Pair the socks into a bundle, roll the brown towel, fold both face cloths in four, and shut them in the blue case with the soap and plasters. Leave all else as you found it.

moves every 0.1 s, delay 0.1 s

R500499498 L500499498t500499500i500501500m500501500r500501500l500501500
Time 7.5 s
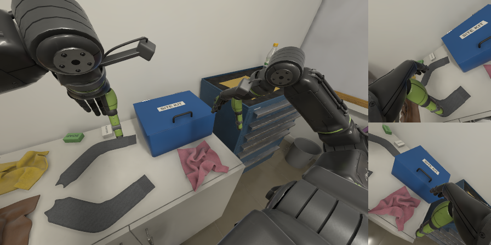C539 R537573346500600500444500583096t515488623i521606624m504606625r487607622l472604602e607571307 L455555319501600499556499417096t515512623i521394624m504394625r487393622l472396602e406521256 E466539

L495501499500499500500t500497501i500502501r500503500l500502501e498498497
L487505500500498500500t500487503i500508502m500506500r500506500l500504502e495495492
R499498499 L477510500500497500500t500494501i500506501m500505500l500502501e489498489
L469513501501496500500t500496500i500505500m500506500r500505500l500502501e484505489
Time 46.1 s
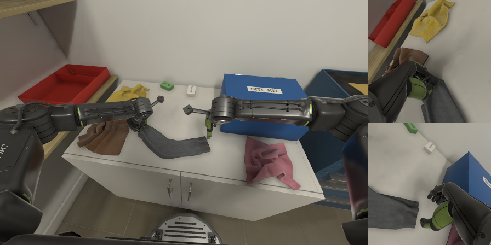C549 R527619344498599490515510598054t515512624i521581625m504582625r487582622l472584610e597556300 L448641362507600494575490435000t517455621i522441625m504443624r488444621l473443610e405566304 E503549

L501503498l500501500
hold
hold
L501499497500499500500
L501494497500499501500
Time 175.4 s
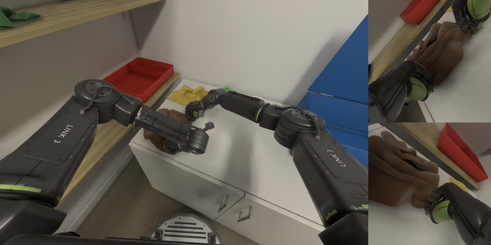C549 R511639377499600501417499557001t516543621i521559624m504559623r488559622l473561610e575572306 L493641331500600501573501432001t516456621i521439624m504441623r488441621l472439609e446557317 E503549

Rt503522489m500495499 Lt503479489i499516495m500506498r500501500l500501500
Rt503523488i499484494m500494498r500498500l500498500 L501502499t503478488i499517494m501507497r500502500l500502500
R501504498t503524488i499483494m501494498r500498500l500498500 Lm501507498
Rm501494498r500498500l500498500 Lt503477488
Ri499483493m501494498
Rt503525487i499482493m500493498r500498500l500498500 Li499518494m500507497
L500502498r500501500l500501500
Rm500493497 Lm500508497
R501504498t503526487i498481493m500493497r500499500 Lt503475487i498518493
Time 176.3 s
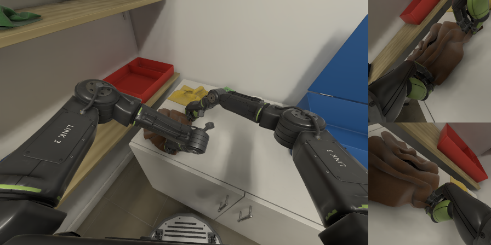C549 R511639378499600501418499557000t516544622i521559625m504557624r488554622l473556610e575572307 L493641331500600501573501432000t517456621i522440625m504442624r488444621l472442609e446557317 E503549

Lr500501500l500501500
Rt503526486l500499500 Lm500508497
Rt504527486i501480492m501492497r500499500 Li498519493
R502503499 L500501499
R502499498499499499500l500499500 L500496498r500501500
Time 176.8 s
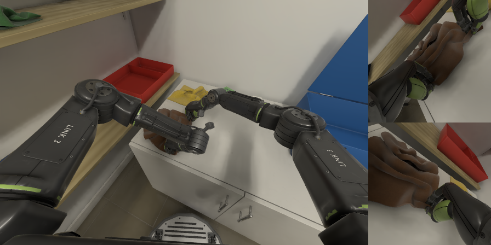C549 R511639378499600501418499557000t516544622i522558626m504556624r488553622l473555610e575572307 L493640331500600501573501432000t516456621i521440625m504443624r488445621l472444609e446557317 E503549

R502493497499498499500t503527485r500499500 L501489497t503474487m501508497l501501500
R502485498500498499500m500491496 L502480497499500500500
R503477498500498500500 L502473497499500500500t504474486i499520492m501509496
R505472498l499499500 L503469497t504474486r500501500l500501500
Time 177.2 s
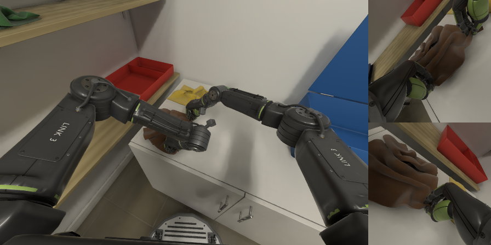C549 R512635377500600500416500554000t516545622i525557625m504556625r488552622l473554610e576570306 L494635330500600500573500432000t516456622i520439626m504443625r488446621l473444609e445555316 E503549

R508470498 L504468497e501480499
R510470498501500501500e513484498 L506468497501502501500e502479498
R512471496 L507468496501503502500e503481499
R514468497502501503500 L507469496502504502500e506480498
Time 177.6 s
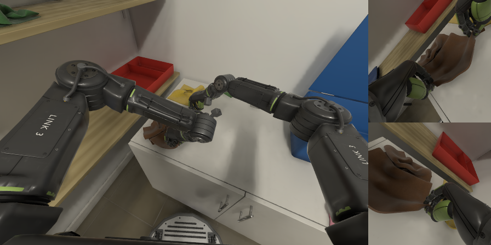C549 R516622376499600501416499554000t516545622i525557625m504556625r488552622l472553610e582565306 L496621329499600500572501430000t515456622i518439626m505443625r488447621l473445609e445547316 E503549

R516472495502501503500 L506473496503505503500
R517472496502501503500 L506474496503505503500
R515475496502501503500 L506477496503505503500
R512482496501501503500 L505483498502504502500e507485497
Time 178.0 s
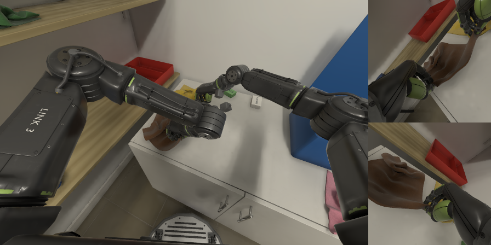C549 R523610375495600504417494555000t516545622i525557625m504556625r488552622l472553610e591559302 L499609328496600504567506426000t515456622i518439626m505443625r488447621l473445609e447538315 E503549

R508488497501501502500 L503488499502503501500e506486497
R504493499 L500494499e503492498
hold
hold
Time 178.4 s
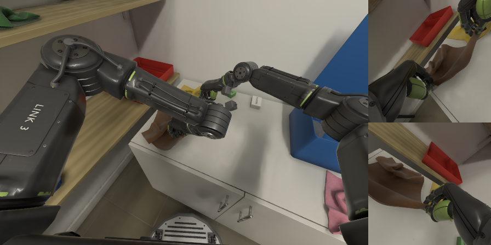C549 R526606374493600505417491556000t516545622i525557625m504556625r488552622l472553610e595557300 L500606328494600507564509424000t515456622i518439626m505443625r488447621l473445609e449533314 E503549

L499499499
hold
hold
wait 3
R504492497501501502500 L501492499501502501500
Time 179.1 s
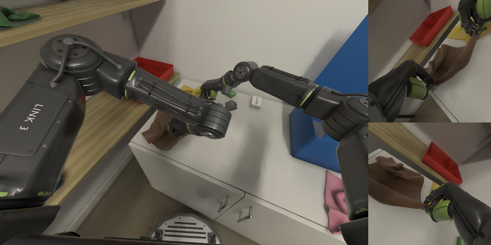C549 R526606374493600505417491556000t516545622i525557625m504556625r488552622l472553610e595557300 L500606328494600507564509424000t515456622i518439626m505443625r488447621l473445609e449533314 E503549

R511484494502503503500 L503484498502505502500
R518475492502504504500 L505476498504507503500e507474492
R522470491503505505500 L506471499505508504500t504474486e509466488
R525466490504506506500 L507467500506509504500
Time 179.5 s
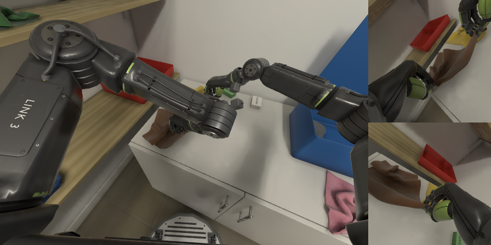C549 R532599372488599508421486559000t516545622i525557625m504556625r488552622l472553610e601556296 L502598328492599512557514419000t515456622i518439626m505443625r488447621l473445609e451528312 E503549

R526465489504507506500 L508466500506510504500
R525465489505508505500e524488476 L508466502507511504500
R525466490505508505500e523489475 L508467503507511504500
R525467490505508506500e521492475 L507468503507511503500
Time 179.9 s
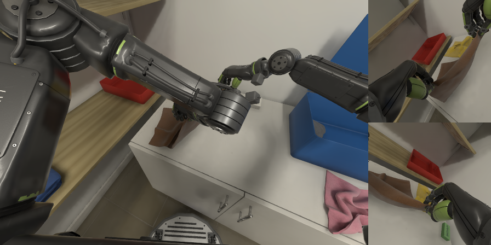C549 R543584369481597517429474566000t516545622i525557625m504556625r488552622l472553610e613551286 L505584329488597523543526413000t516455622i518439626m505443625r488447621l473445609e452517308 E503549

R524468489506508506500 L508469503508511502500
R524469489506508505500 L508470504508512502500
R524471488506509505500 L509471505508512502500
R524470488507510505500 L509471506508512502500
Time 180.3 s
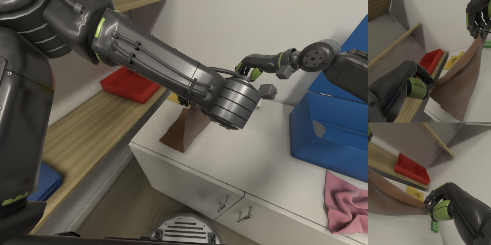C549 R554571365476593528441463571000t516545622i525557625m504556625r488552622l472553610e621549275 L509571332489593535526537411000t516455622i518438626m505443625r488447621l473445609e451509304 E503549

R524471487507510505500 L509471507509512502500
R523472486507510505500 L509472509510512501500e493487490
R523473486508511505500 L510473510510513501500e491490492
R522473486509511505500 L510474511510513501500e489498499
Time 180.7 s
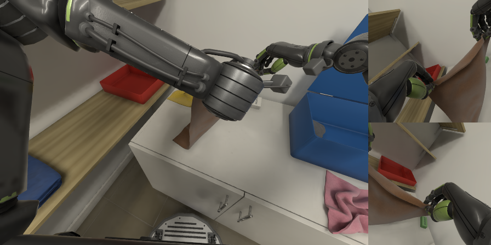C549 R565559360475587542456451575000t516545622i525557625m504557625r488552622l472553610e628548263 L514559337495587549509549413000t516455622i518438626m505443625r488447621l473445609e448503300 E503549

R521475486508511504500 L510475512510513500500i502522491
R519475487508512504500 L510476514509513500500
R517476487508512503500t504526486 L509476514509512499500
R515477488508512502500 L509477514509512498500t501475486
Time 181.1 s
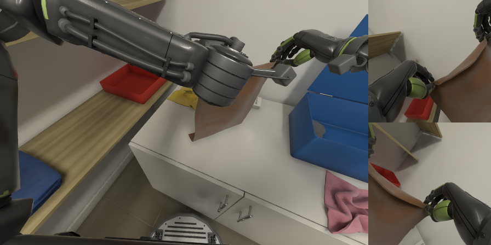C549 R574548355478579557473439574000t515545622i525557625m504557625r488552622l472553610e632548251 L520548343504580560492561421000t519454622i522438626m505444624r488447621l473445609e442503299 E503549

R514478490508512502500 L510478514509512498500
R512479492508512502500t504526486r500499500 L510480515508512497500
R510480493508512501500 L510480516507512497500l500501500e489504501
R509480494508512500500 L509480517507511497500e490504501
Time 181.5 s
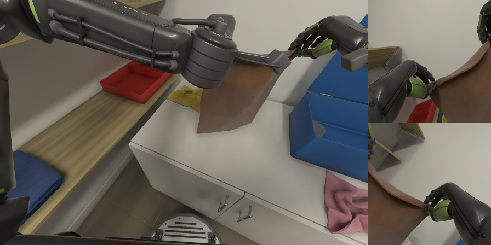C549 R581539352488571569488430570000t515546622i525557625m504557625r488551622l472553610e633548245 L525539350518571568481570431000t520454622i523438626m505444624r488447621l473445609e437504300 E503549

R509481494508512500500i495481492 L509480517508511496500e491507504
R508481494508513500500 L510482519507511496500m500508497e493511507
R507482494508513500500t504526486 L510483520507511496500e495512508
R505483495508513500500m501490495 L511483521508511496500e497513508
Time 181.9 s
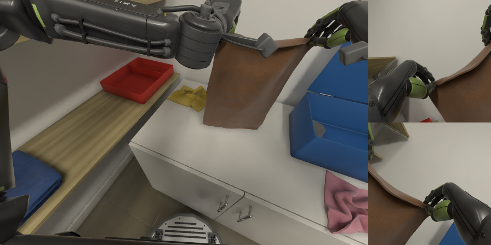C549 R586531350501562578501422562000t515546622i526556626m504557625r488551622l472553610e633548244 L531531359533563570474578442000t520454621i523438626m504445624r488447621l472446609e433506301 E503549

R504483495508513499500l500499500 L511484521508510496500i497523491r500501500
R503485496507512499500m501489495 L509486520507509496500
R502487497507510499500 L508488517506508496500
R500491498505508499500 L506491513504506497500
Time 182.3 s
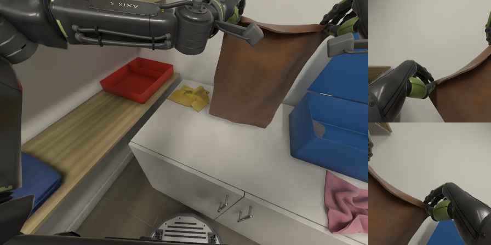C549 R589524348517553583511415552000t515546622i526556626m504557626r488551622l472552610e633547248 L536524368546554571471584455000t520454621i520437627m504446624r488448621l472446609e432512305 E503549

R499494498503506499500 L504493508503504498500
Re498496504 L501495503
R499498498501501499500
R499498498
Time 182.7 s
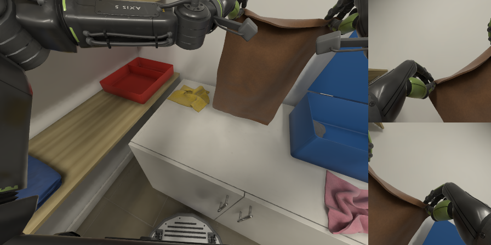C549 R589522348523550584514413548000t515546622i526556626m504557626r488551622l472552610e632546251 L538522372550550570470586459000t520454621i520437627m504446624r488448621l472446609e433516307 E503549

hold
hold
hold
R498499500 L498499499
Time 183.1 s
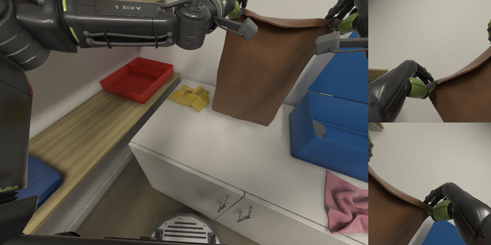C549 R589522348523549584513413547000t515546622i526556626m504557626r488551622l472552610e632546251 L538522372550550570470587460000t520454621i520437627m504446624r488448621l472446609e433516307 E503549

L497499499
hold
hold
hold
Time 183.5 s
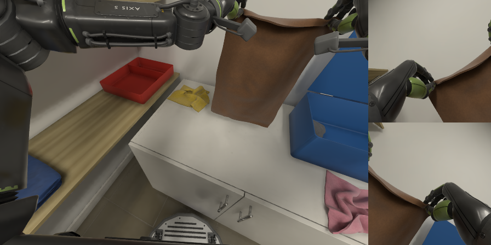C549 R589522348523549584513413548000t515546622i526556626m504557626r488551622l472552610e632546251 L538522372550550570471587460000t520454621i520437626m504446624r488448621l472446609e432516307 E503549

hold
hold
hold
hold
